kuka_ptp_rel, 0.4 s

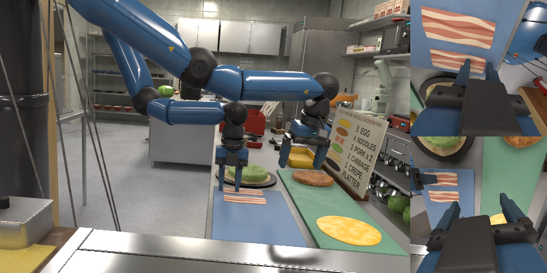R joints -5 51 41 15 -94 -91, 689 -104 129, -6 26 -96, 99 12 -3, 94. L joints -31 23 73 0 -96 -64, 504 -41 26, 0 0 -100, -100 8 0, 38. Torso joints 725. Base. Camera 371 -966 373, 5 98 -21, 100 -4 7

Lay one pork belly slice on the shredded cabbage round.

R: PTP_REL {A1 -0.01, A2 -0.23, A3 0.54, A4 0.00, A5 -0.27, A6 0.09}
L: PTP_REL {A1 -0.04, A2 -0.17, A3 0.28, A4 -0.02, A5 -0.07, A6 0.04}
L: GRIP(0.0)
